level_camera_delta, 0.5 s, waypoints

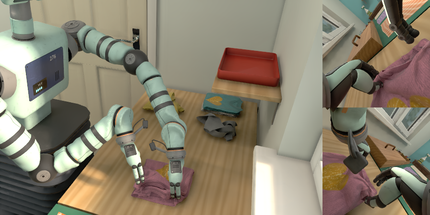R -58 661 656, 17 99 3, 24 -1 -97, 40, tips 12 13 104, 18 66 105, 3 66 105. L 63 699 612, 10 99 -3, -3 4 100, 4, tips 13 -33 103, 19 -49 105, 4 -48 105. Base. Camera 723, 1 52 86, 100 -2 0

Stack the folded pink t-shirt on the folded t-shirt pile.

R502518489506534497501t500500500i500499500m500501500 L501500500500503502497t502483493i498513495m500506497 B500500500
